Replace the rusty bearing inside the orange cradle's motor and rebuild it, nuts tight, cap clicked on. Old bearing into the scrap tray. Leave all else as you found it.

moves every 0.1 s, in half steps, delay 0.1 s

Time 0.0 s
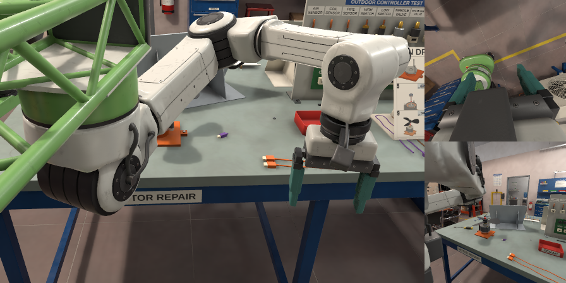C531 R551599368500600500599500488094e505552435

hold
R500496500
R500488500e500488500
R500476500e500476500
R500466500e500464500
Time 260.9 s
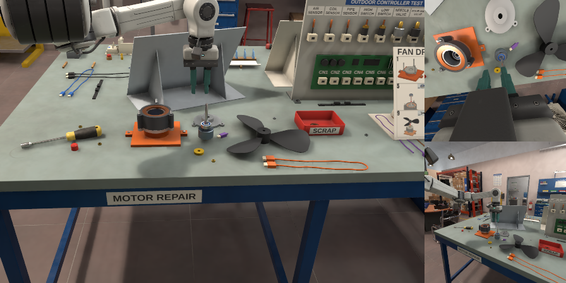C531 R498610504500600500600500510026e422560474

R513516499
R503510500
R501504499
hold
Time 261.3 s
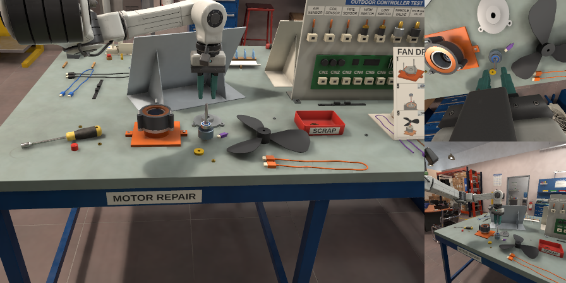C531 R500613504500600500600500510026e423561474

hold
R500512500
R500526500
R500536500
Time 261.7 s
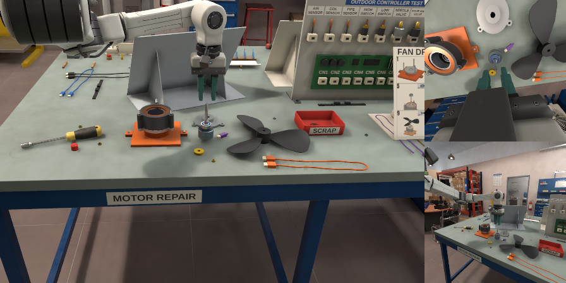C531 R501616503500600500600500510026e423562474

R500540500
R501542499
R500540500
R500532500
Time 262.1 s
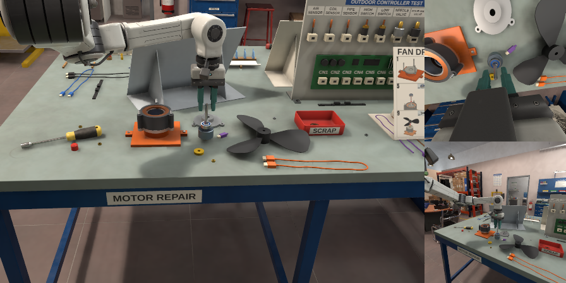C531 R501624504500600500600500510026e424567472

R500522500
R500510500e497498500
hold
hold
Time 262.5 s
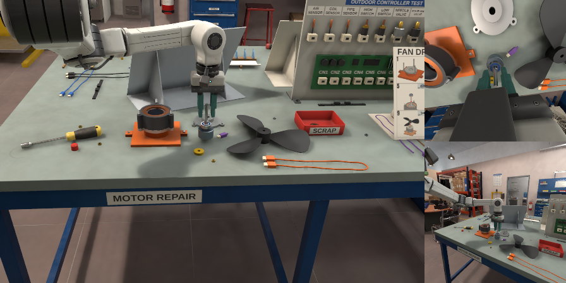C531 R501628504500600500600500510026e424568472

R500498500500500500474
hold
hold
hold
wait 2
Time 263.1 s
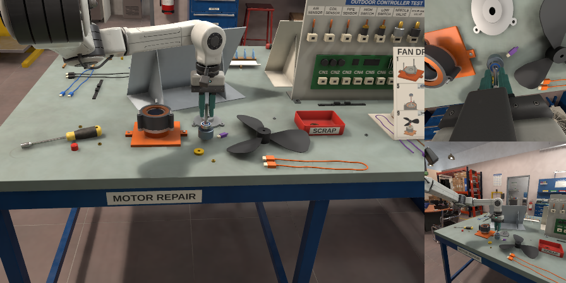C531 R501627504500600500600500510013e424567472

hold
hold
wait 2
R500482500
R499462499
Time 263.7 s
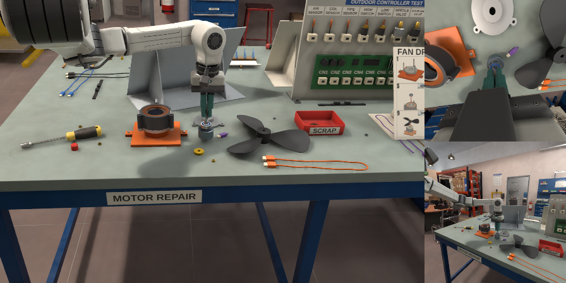C531 R501627504500600500600500510007e424567472

R493436501
R484420501
R466414505e466460508
R449418505e453460503
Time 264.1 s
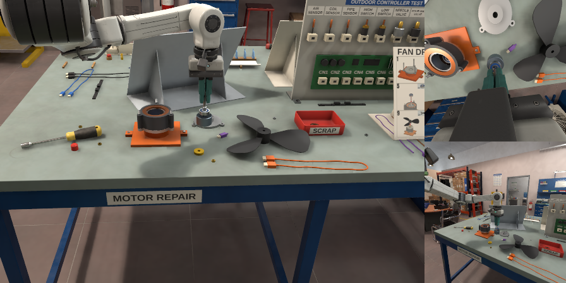C531 R497612504500600500600500510007e420561474

R432426507e444464496
R421438510e434466489
R413450511e424456484
R409464512e421458479
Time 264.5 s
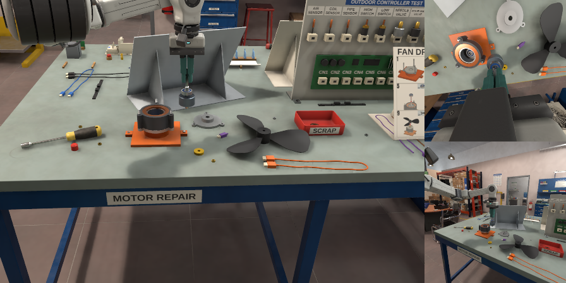C531 R481599506500600500600500510007e406553472

R411482511e428476472
R418500510500500500500e438496468
R438518507e455510471
R460530505e474516478
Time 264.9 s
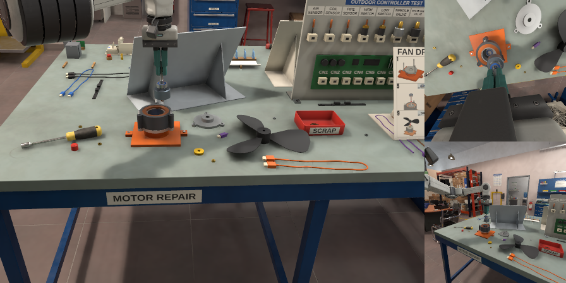C531 R465598508500600500600500510007e396550467

R482530501e489514488
R494520500
R500508500
R500500500
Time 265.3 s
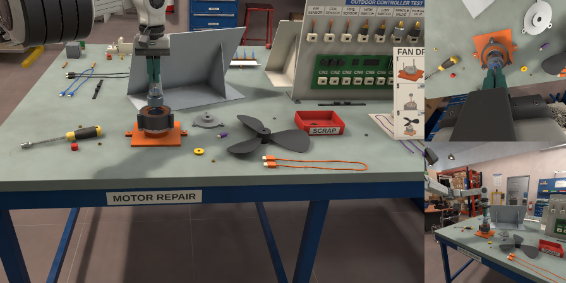C531 R462604508500600500600500510007e392553464

hold
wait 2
R500498500
R500500500
R501502499
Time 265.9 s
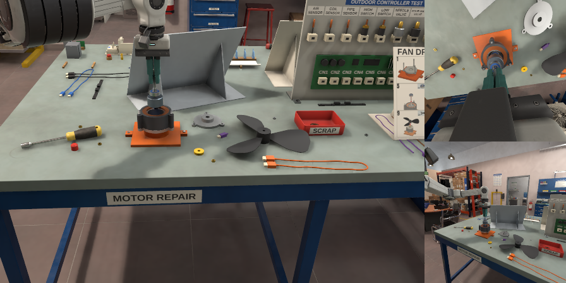C531 R461605508500600500600500510007e392554464

R501506499
R501508499
R500508500
R500506500
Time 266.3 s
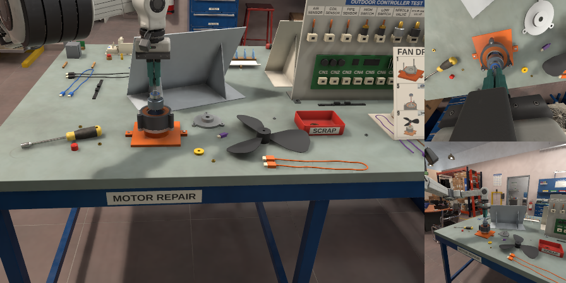C531 R462607508500600500600500510007e392555463

R500506500
R500506500
R500508500
R499508499
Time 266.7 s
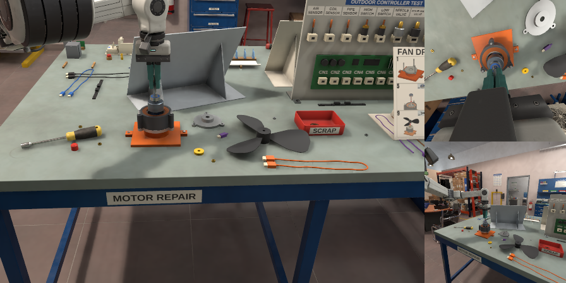C531 R462609509500600500600500510007e393556463

R499508499
R500506500
R501506499
R501506499
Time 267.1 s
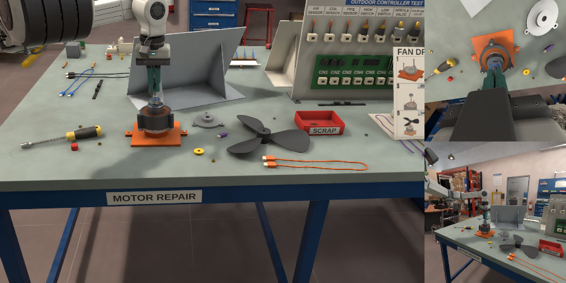C531 R462611509500600500600500510007e393557463

R500508500
R500508500
R499508499
R499506499
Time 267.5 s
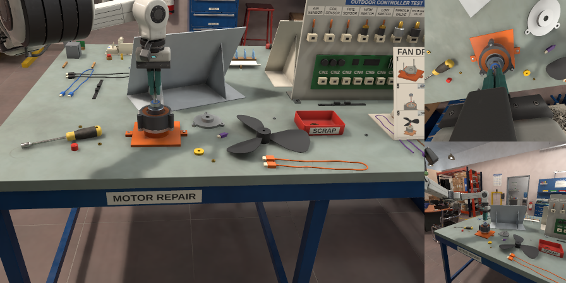C531 R462613508500600500600500510007e393558462

R500506500
R500506500
R501508499
R501508499
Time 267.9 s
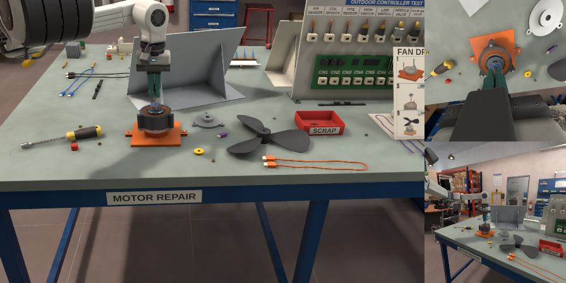C531 R462616508500600500600500510007e393560462

R500506500
R500506500
R500506500
R501504499
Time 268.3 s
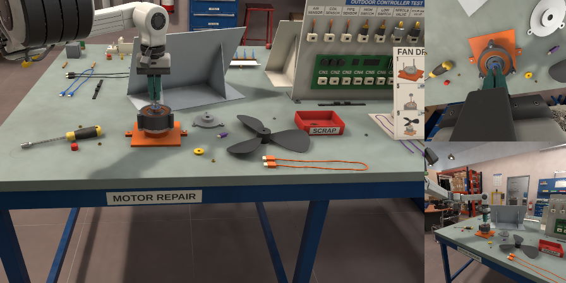C531 R462618509500600500600500510007e393561462

hold
hold
R500496500
hold
hold
hold
R500500500500500500518
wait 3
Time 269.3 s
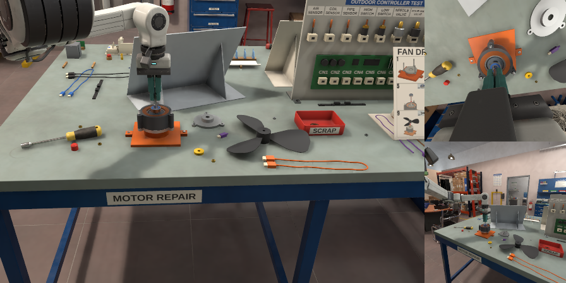C531 R462618509500600500600500510007e394561462

hold
hold
hold
hold
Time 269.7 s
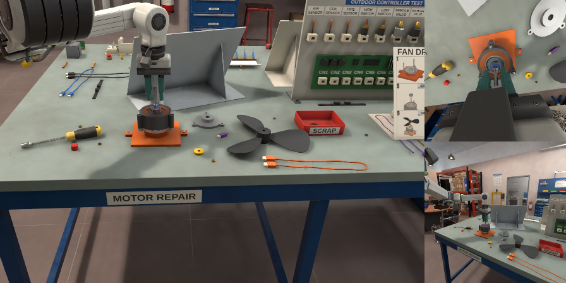C531 R462618509500600500600500510025e393561462

R500492500
R499474499
R499454499
R500438500
R506438503500500500530
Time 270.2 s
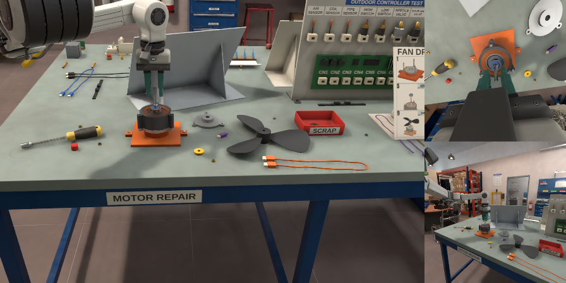C531 R461611508500600500600500510025e393558463

R517452509
R535476519e531480526
R554504534e552488534
R568526542e569498537
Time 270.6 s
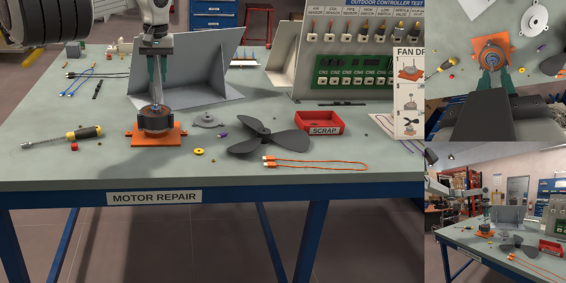C531 R467603512500600500600500510027e399553468

R575542547
R577552546
R575560547
R573566544
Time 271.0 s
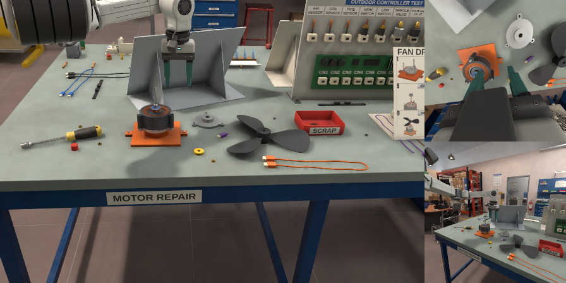C531 R482612521500600499600500510055e417556475

R568570542
R564572538
R553572532
R542566526
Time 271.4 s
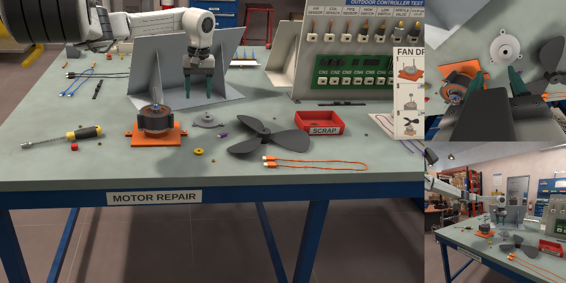C531 R496627530500600499600500510055e436560476

R526558519e554510498
R515544510
R506528506
R501516501
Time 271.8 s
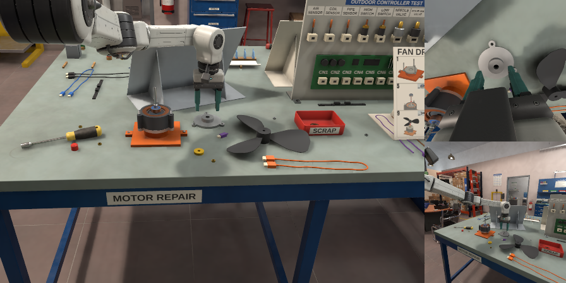C531 R502638533500600500600500510055e445562476

R500506500
R500502500
hold
hold
hold
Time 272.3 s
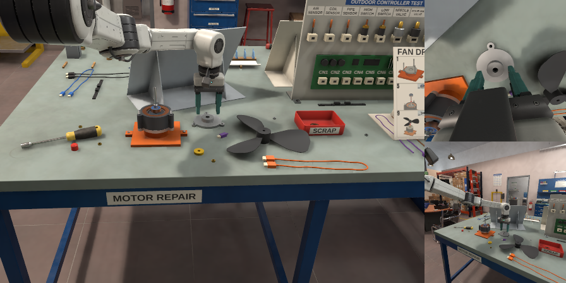C531 R502640533500600500600500510055e445563476

R500514500
R500528500
R501534499
R500526500
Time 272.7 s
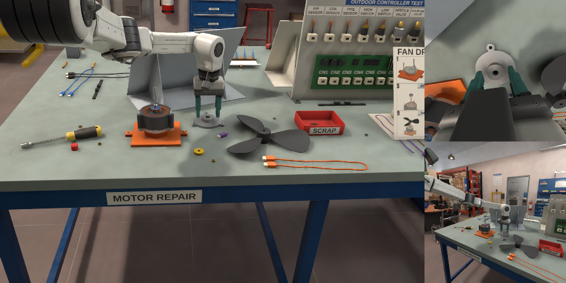C531 R502644533500600500600500510055e447565475

R500514500
R499504499
hold
R500500500501500501460
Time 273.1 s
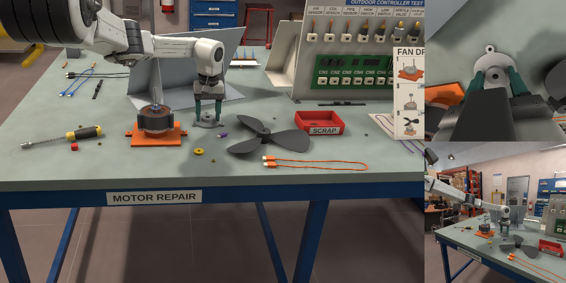C531 R502646533500600500600500510055e448565474

R500500500500500500460
R500500500500500500460
hold
hold
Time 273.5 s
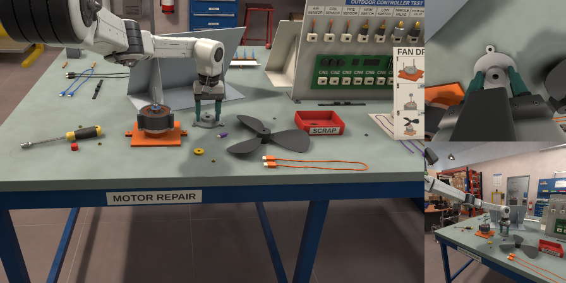C531 R502647534500600500600500510048e448565474

R500498500500500500460
R500498500500500500490
R500498500500500500490
R500498500500500500490
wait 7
R501498499
R503498500
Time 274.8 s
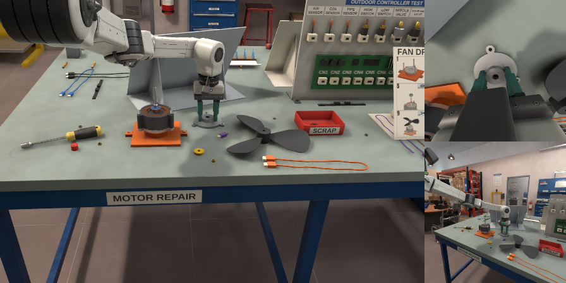C531 R502647534500600500600500510041e448565474

hold
R500498500
hold
R500494500
R500480500
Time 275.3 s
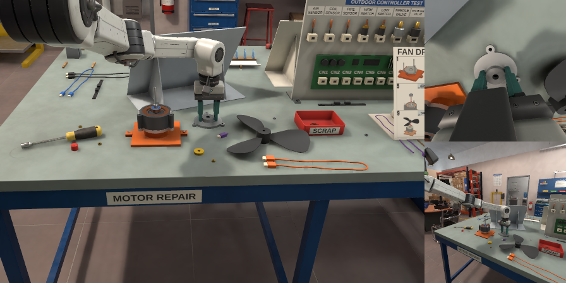C531 R502647534500600500600500510041e449565474

R500460500
R499444499
R499432499
R492426494e464468512
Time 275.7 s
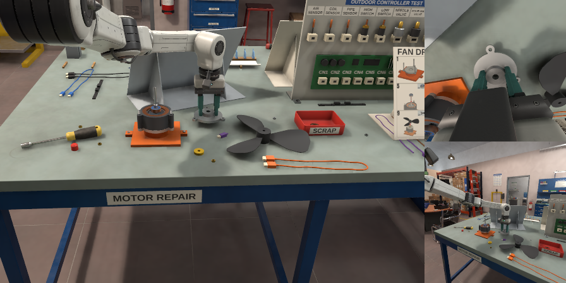C531 R502638534500600501600500510041e444562476

R479422487e450468512
R462422478e433474506
R451422469e422480500
R441424465e417482494
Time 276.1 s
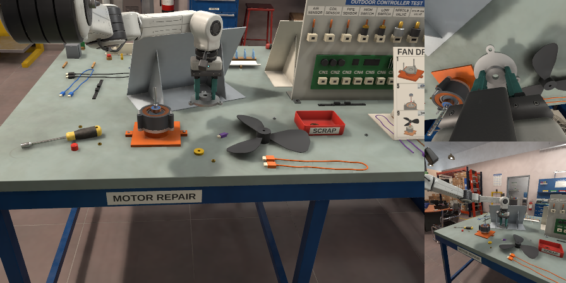C531 R496622530500600501600500510041e430556477

R437430460e415480490
R432434458e417480485
R429440455e418482481
R426444455
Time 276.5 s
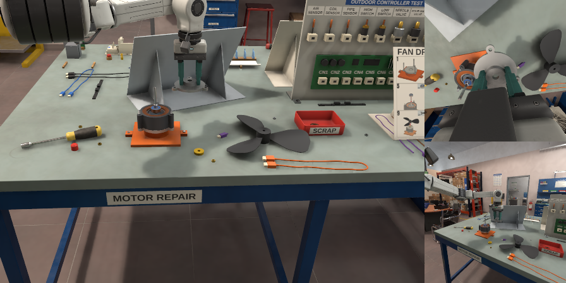C531 R483608522500600501600500510041e412552474

R426452455
R429466455
R436480459
R450502468
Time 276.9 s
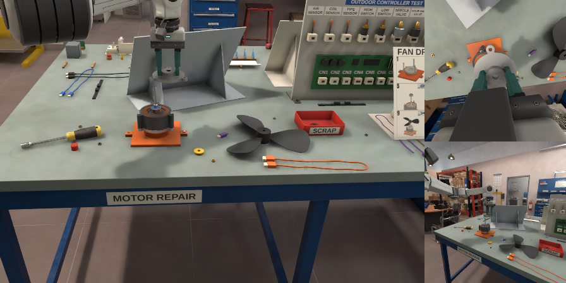C531 R468599512500600501600500510041e397552467

R466520479
R485526490e485510487
R496520496
R499510499
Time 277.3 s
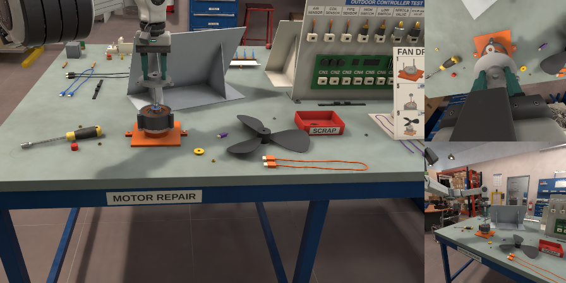C531 R462603509500600500600500510041e393554464

hold
R500498500
hold
hold
hold
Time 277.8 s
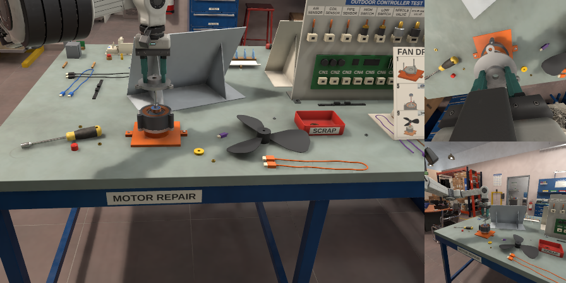C531 R462604509500600500600500510041e393554464

hold
R501500499
R501504499500498500500
R501508499
R499508499
R499508499
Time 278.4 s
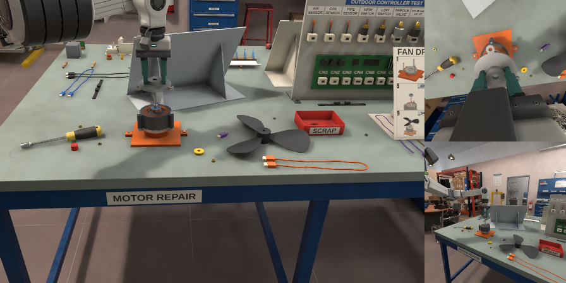C531 R462605508500600500599500511041e393555464

R500510500
R500510500
R500510500
R500508500
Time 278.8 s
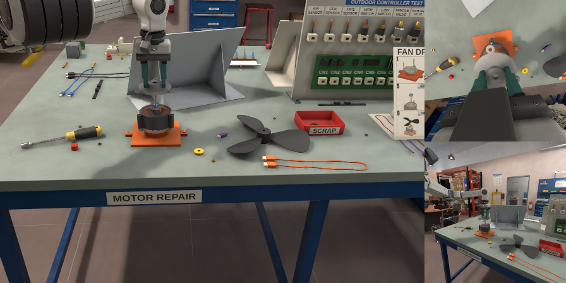C531 R462608508500600500599500511041e393557463

R500508500
R500508500
R500510500
R501510499
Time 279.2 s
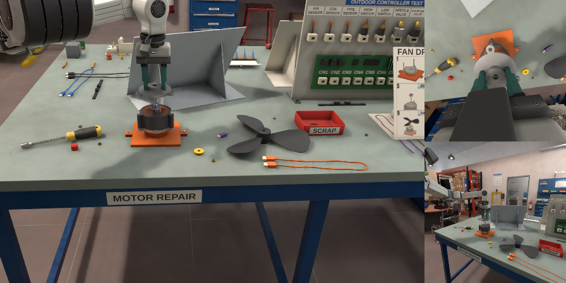C531 R462610509500600500599500511041e393558463

R500510497
R499508499
R500508500
R500508500
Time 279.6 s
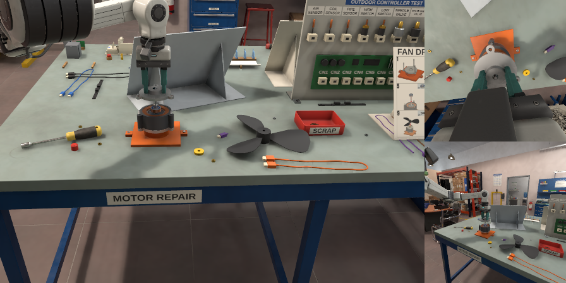C531 R462612508500600500599500511041e393559462

R500510500
R500510500
R500510500
R500508500
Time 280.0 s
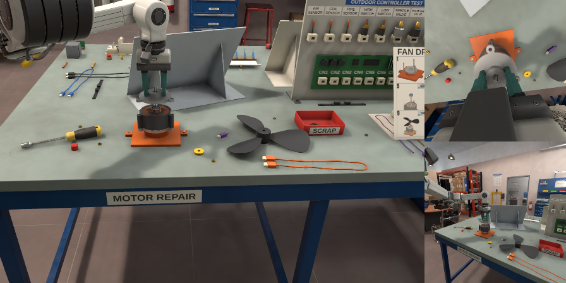C531 R462615509500600500599500511041e394561462

R500508500
R501510499
R500510497
R499508499
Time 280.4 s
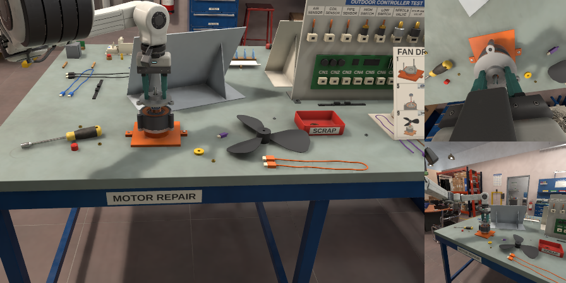C531 R462617508500600500599500511041e394562461

R500508500e500500500
R500508500e500500500
R500508500
R500510500
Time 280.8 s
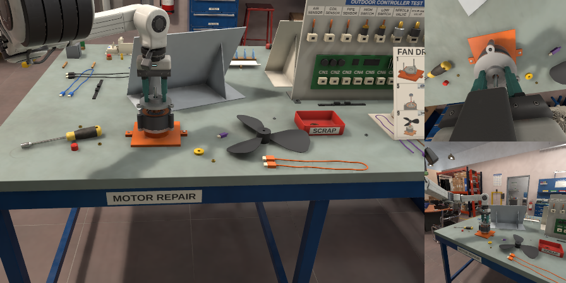C531 R462620508500600500599500511041e394563461

R500510500
R500508500
R500508500
R501510499
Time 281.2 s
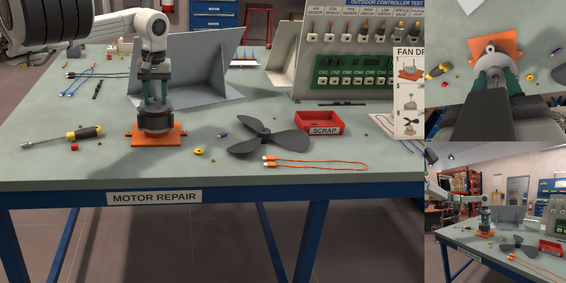C531 R462622509500600500599500510041e394564461

R501510499
R500510500
R500508500
R500510500
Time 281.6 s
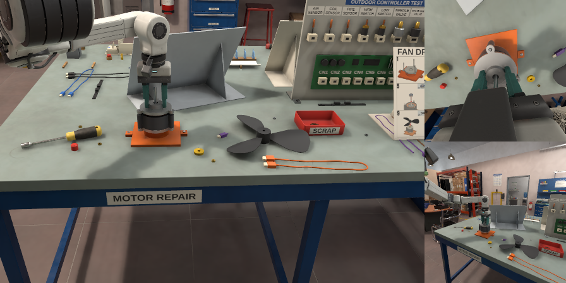C531 R462624508500600500599500511041e394565460

R500506500
R500502500
hold
hold
R501500499500500500514
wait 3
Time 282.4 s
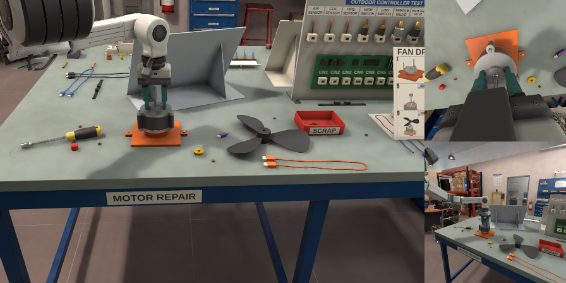C531 R462625508500600500599500511041e395566460

hold
hold
hold
hold
R500490500
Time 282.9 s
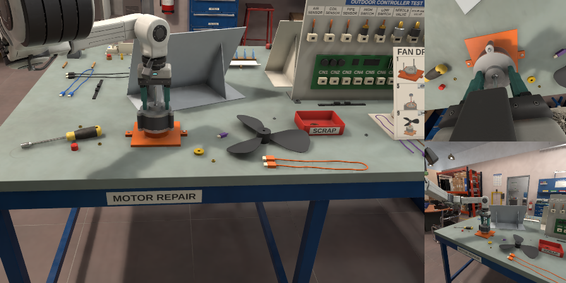C531 R462625508500600500599500510055e395566460

R500470500e494482506
R500448500e493470510
R500436500e491466511
R499430499
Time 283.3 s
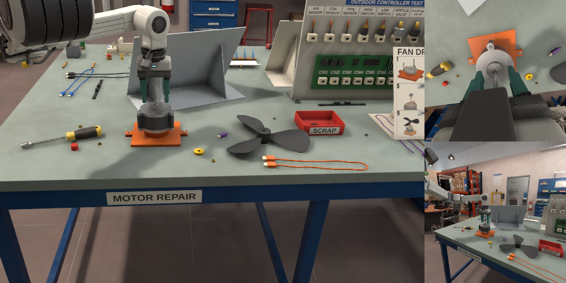C531 R462616508500600500599500511055e393560462

R500428500
R493436501500498500463
R480452502500494500500
R455472505500486500500
